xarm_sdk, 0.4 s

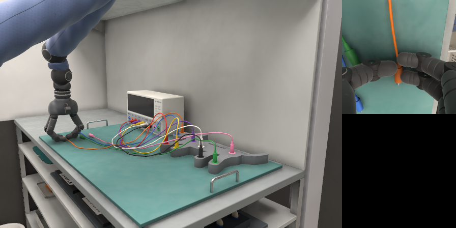R 572 20 906, 2 7 -100, -94 35 1, 1, tips 0 -14 157, 15 6 159, -15 13 160. Base. Camera -10 -1005 1230, 76 61 -19, 63 -78 0
arm.set_servo_cartesian([571.5, 19.6, 906.1, 179.5, 4.2, -110.5])
arm.set_gripper_position(7)
arm.move_thumb(0.0, -14.1, 157.5)
arm.move_index(15.2, 6.3, 159.2)
arm.move_middle(-15.2, 13.1, 159.6)
base.move(0.0, 0.0, 0.0)

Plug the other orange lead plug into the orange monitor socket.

arm.set_servo_cartesian([613.5, 18.8, 943.4, 181.1, 2.6, -122.3])
arm.set_gripper_position(0)
arm.move_thumb(0.0, -1.1, 150.0)
arm.move_index(15.2, -4.7, 153.2)
arm.move_middle(-15.2, 0.6, 153.6)
